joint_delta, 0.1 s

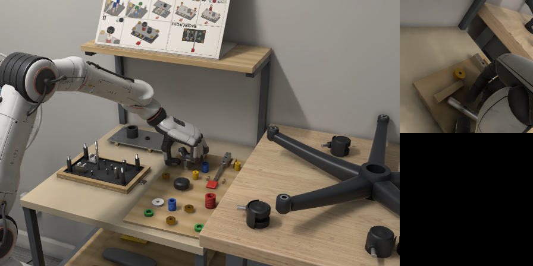R joints 5 26 94 -60 52 70, 715 -158 6, 2 -3 -100, 51 -86 3, 14, tips 25 42 154, 25 93 156, 9 62 105, -14 57 94, -31 56 84. Torso joints 342. Base. Camera -494 -786 785, 81 39 -44, 43 -90 1

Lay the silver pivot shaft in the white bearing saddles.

R500501500500500501497t500500500i500496500m500501500r500500501l500500500 B500500500
